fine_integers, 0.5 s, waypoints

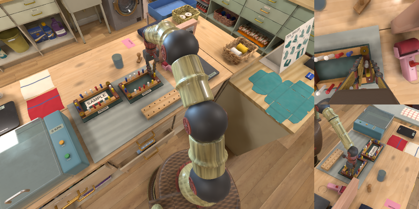R 763 49 69, 0 0 -100, 28 -96 0, 22. Camera 47 177 841, 49 -11 -86, -22 -97 0
76319,4943,6920,31086,4381,19,2185

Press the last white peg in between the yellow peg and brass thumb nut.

76236,4919,10846,31089,4382,24,2182
